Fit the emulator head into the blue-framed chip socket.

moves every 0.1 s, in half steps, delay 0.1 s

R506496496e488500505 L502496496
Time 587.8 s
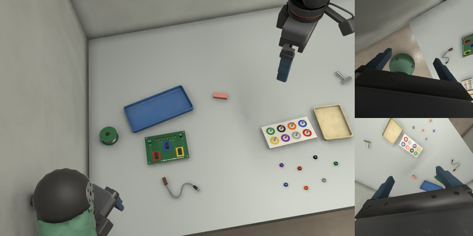C557 R554648377500600500450500413110e676559368 L451680294500600500549500587110e471671178

R506494496
R506496498500500500500 L500498498
R508500499498504500500 L500498498
R510504501498506500500
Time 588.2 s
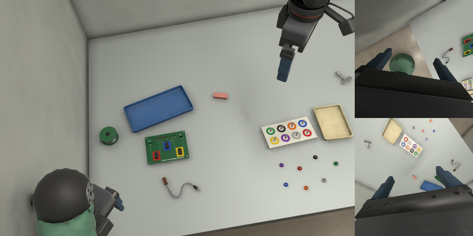C557 R555649377500600499449499414110e676558368 L451681294500600500549500587110e471671178

R512508503496508500500e500530504
R514510507494510500500e506538502
R517514509492512501500e508550501
R514520507492512501500e510560501
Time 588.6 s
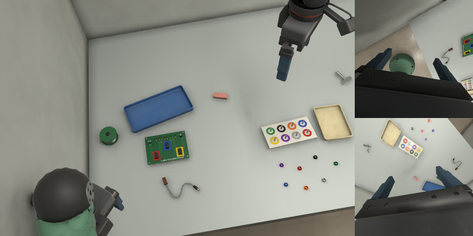C557 R556652379500600495444496418110e677561368 L451681294500600500549500587110e471672178

R512522507490514499500e510574503
R514532505488516499500e506588504
R510534507488518499500e510600503
R508538505486518499500e508610497
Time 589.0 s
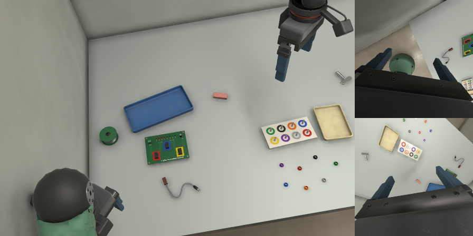C557 R557658381499599487435490425110e678567368 L451680294500600500549500587110e471671178

R506544502484518499500e504620500 Le499500510
R504542500484518499500e498616498
R496548496482520497500e492622499
R493564490480520495500e482630499
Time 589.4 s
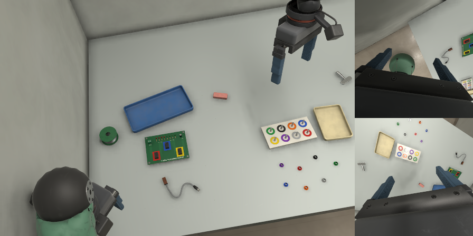C557 R558669382498597475425482436110e679583368 L451680294500600500549500587110e471671178

R483552491480518497500e474610500
R479556485480518495500e466604500
R473554480480516495500e458598501
R466556474478514493500e454598499
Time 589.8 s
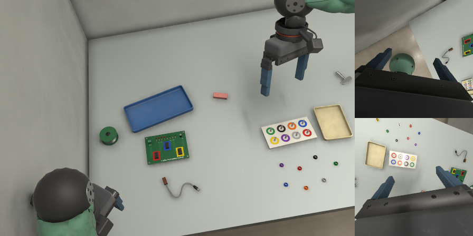C557 R554679380498593462418477448110e675596368 L451680294500600500549500587110e470671178

R460554473478514493500e444594500
R452554467478512493500e434592500
R446550465480510493500e428584501
R439546460479510491500e420580501
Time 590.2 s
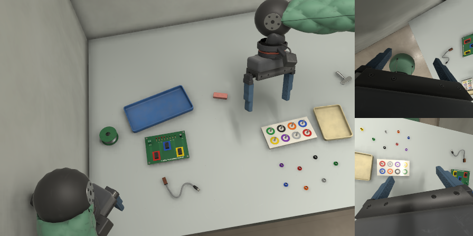C557 R544692374498584446412473461110e663615368 L451680294500600500549500587110e471671178

R435542458479508489500e414572502
R431538454479506489500e404566502
R427532455483504489500e404558500
R425528451483502489500e400554499
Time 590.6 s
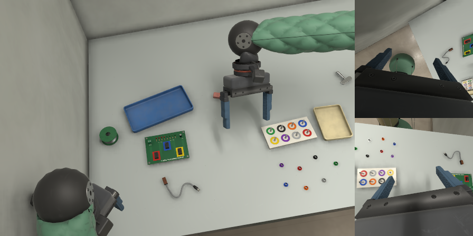C557 R529701365502576435408475469110e647627369 L451680294500600500549500587110e470671178

R425522453485500489500e398548497
R425516455487500489500e398538497
R427510455489498489500e396530497
R427506455491498489500e395522495
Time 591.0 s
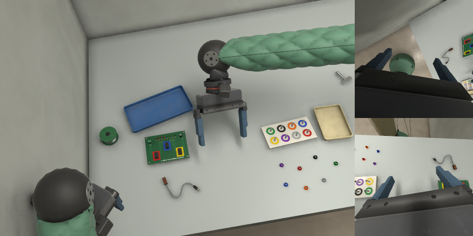C557 R514705356508568427407480471110e629633368 L451680294500600500549500587110e471671178

R427500457493498488500e395518493
R429496457493498488500e395512493
R433494460495496488500e399508491
R438492464497496488500e403504490
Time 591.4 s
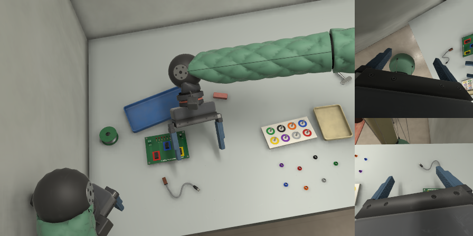C557 R499706348515564424406487469110e611635368 L451681294500600500549500587110e471671178

R440488466497496490500e407500488
R446488469499496490500e413498488
R450484471499496492500e417494487
R456486477499498492500e425494487
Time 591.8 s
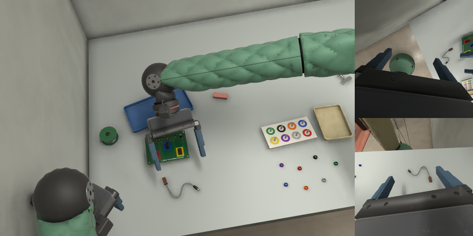C557 R487704342522561424406493467110e596633367 L451680294500600500549500587110e471671178

R461484481502498494500e431494486
R465484480502498494500e435494486
R471486484502498494500e441494486
R477486485502498496500e447496487
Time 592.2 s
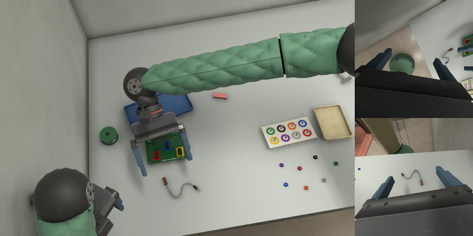C557 R480701339526560425406498466110e586630365 L451680294500600500549500587110e471671178

R481488487502498496500e455498487
R485490491e461502489
R491494493e467504488
hold
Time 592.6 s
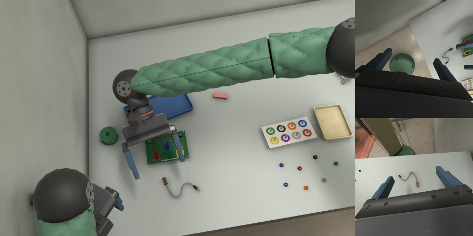C557 R476700337528560425406500465110e582629365 L451680294500600500549500587110e471671178

hold
hold
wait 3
R502494496
hold
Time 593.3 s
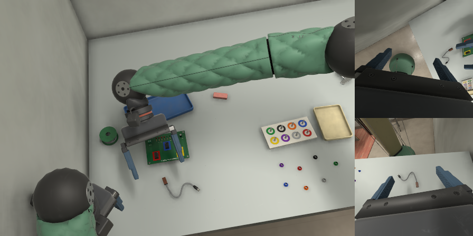C557 R476700337528560425406500465110e582629365 L451680294500600500549500587110e471671178

R502494496
hold
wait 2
R502518498500500500460
R504540498500500500460
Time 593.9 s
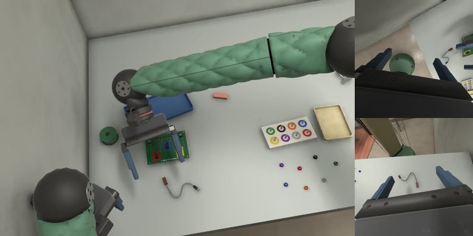C557 R476700337528560425406500465110e583629365 L451680294500600500549500587110e471671178

R506554498500500498460
R506552498500498500460
R504546498502498500460
R502534498502500500471
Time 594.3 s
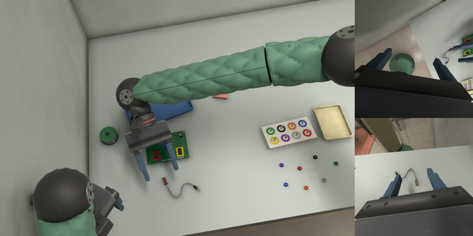C557 R477711337529560425407500464049e580634361 L451680294500600500549500587110e471671178

R504518498
R504506498
hold
hold
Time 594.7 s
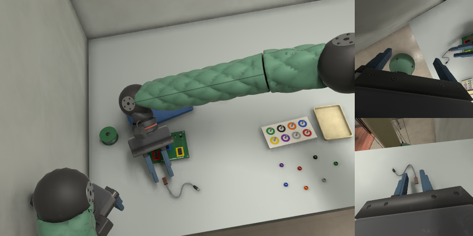C557 R477715337529560425407500464031e580636361 L451680294500600500549500587110e471671178

R500510498500500500492
R500524498
R500526498e469514482
R500518498
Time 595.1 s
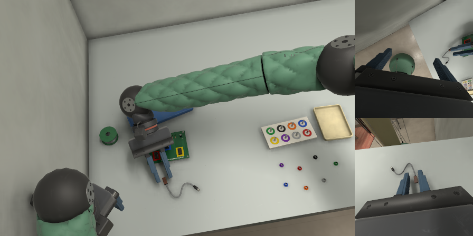C557 R477718337529560425407500464023e578637359 L451680294500600500549500587110e471671178

hold
R502502496
hold
R502498498500500502478
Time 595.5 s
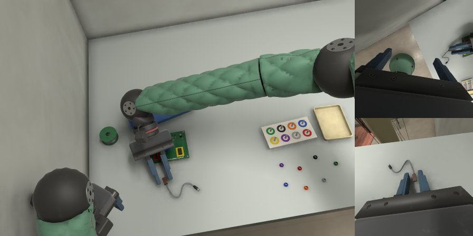C557 R477720337529560425407500464023e578637359 L451680294500600500549500587110e471671178

R502496498
hold
hold
hold
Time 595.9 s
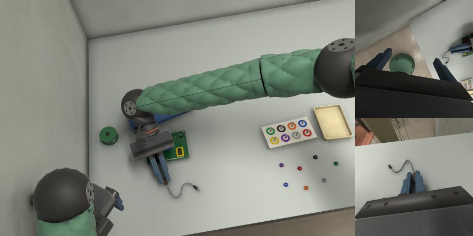C557 R477721337528560425407500464009e578638359 L451680294500600500549500587110e471671178

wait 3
R505468488495486516500
R511442477488472537500
R514434473482458555500
R516446473478450566500
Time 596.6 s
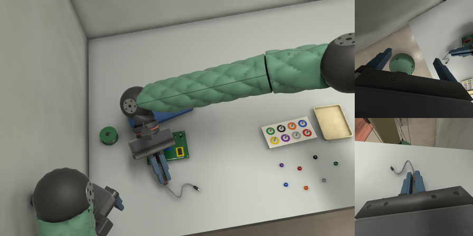C557 R479712334527561426417476450009e584636362 L451680294500600500549500587110e471671178

R514460475476446568500e510506499
R513472477476446568500e508508497
R509476477475444572500e506514494
R509478479476446570500e508516493
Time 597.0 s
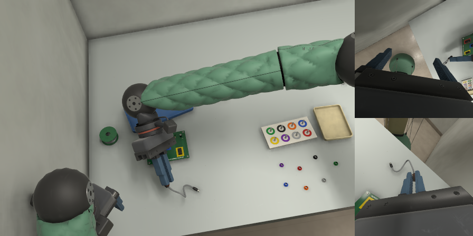C557 R481706330526562426456439434009e588636363 L451680294500600500549500587110e471671178

R511476481478446570500
R513478479478444570500
R511480479479444572500
R507484480478444570500
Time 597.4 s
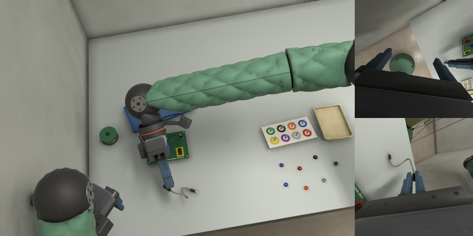C557 R483702326524563426526422443009e594639363 L451680294500600500549500587110e471671178

R505488482479444572500
R503490480481444571500e497518488
R503492482480444569500e497514490
R503492482483444571500
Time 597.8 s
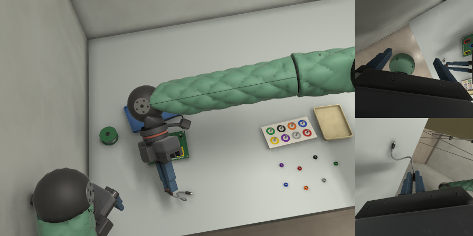C557 R484700323522563426578443475009e597642362 L451680294500600500549500587110e471671178

R503494482483444571500
R503496484483444571500
R500506496484450561500
R497522512487458549500
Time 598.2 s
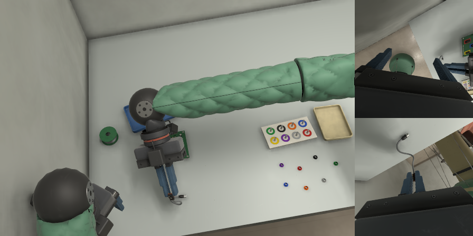C557 R484701321520564426598486514009e599646360 L451680294500600500549500587110e471671178

R490538535492476531500
R487552551
R486556559e453508485
R486550555502498500500
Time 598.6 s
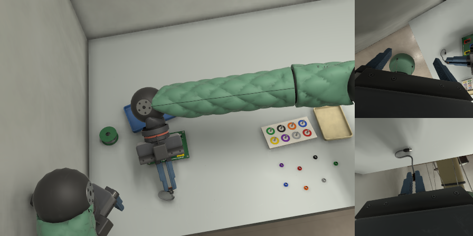C557 R482711330519563425597500525009e595649358 L451680294500600500549500587110e471671178

R487538549
R491528539
R494516526
R495510518
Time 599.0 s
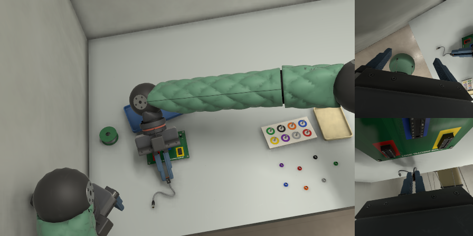C557 R479717338520564425597500526009e590649356 L451680294500600500549500587110e471671178

R497504508
R500500502
hold
hold
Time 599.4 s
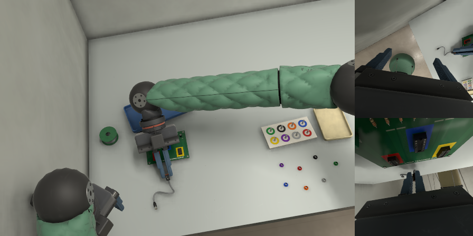C557 R479719341520564426597500526009e588649356 L451680294500600500549500587110e471671178

hold
R500496498500502500510
R500496498500502500504
hold
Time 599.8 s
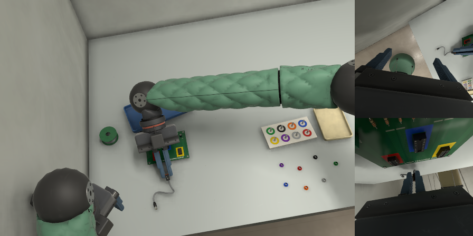C557 R479719341519564425597500525019e588649356 L451680294500600500549500587110e471671178

hold
R502496496504500502500
R502498498514500505500
R502498498524500506500
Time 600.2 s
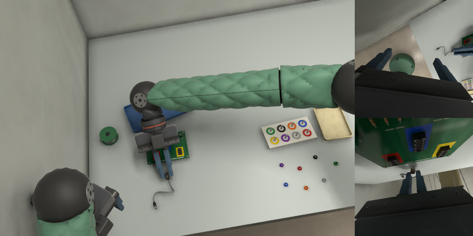C557 R479719340519565427597500525013e589649356 L451680294500600500549500587110e471671178

R502498500535500510500
R500498500543500511500
R500500500547500513500
R498498502547500513500
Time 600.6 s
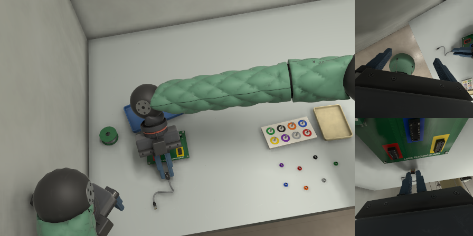C557 R479719341513585449597500525013e596644361 L451680294500600500549500587110e471671178

R500498502547500511500
R500496502547500511500e503480512
R500498498547500513500
R500498498545500513500
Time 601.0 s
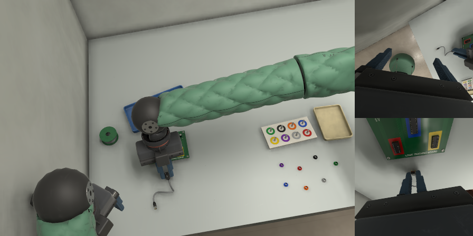C557 R479720342506597476597500525013e599641363 L451680294500600500549500587110e471671178

R500496498541500511500
R500496498533500508500
R502496498520500505500
hold
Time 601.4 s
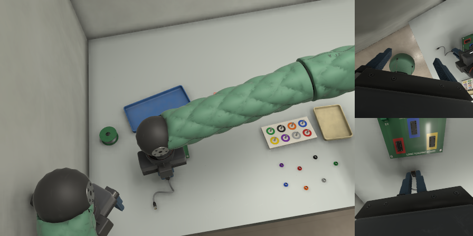C557 R478720342499600503597501525013e601638365 L451680294500600500549500587110e471671178

hold
hold
hold
R502498496494500498500
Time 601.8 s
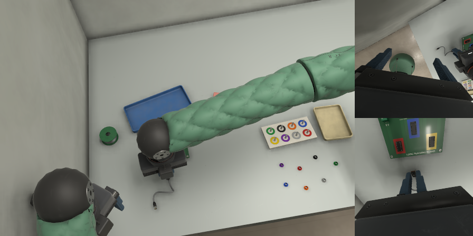C557 R479720342499600503597500525013e601638365 L451680294500600500549500587110e471671178

R502498496490500497500
R502496496492500497500
R500496496496500498500
hold
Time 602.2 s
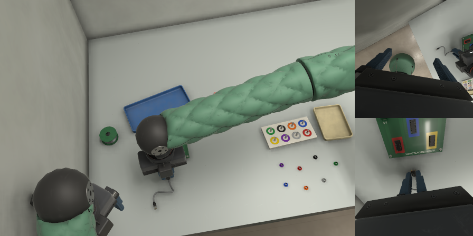C557 R479720341501600498597500525013e601639365 L451680294500600500549500587110e471671178

hold
hold
R502496498500500500487
hold
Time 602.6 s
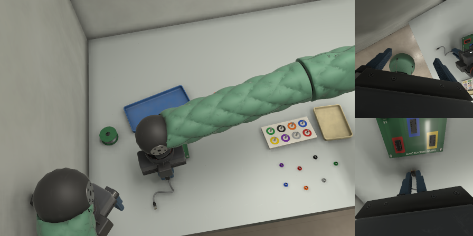C557 R479720341501600498597500525010e601639365 L451680294500600500549500587110e471671178

hold
hold
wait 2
R500470504498500500500
R501444514496500500500
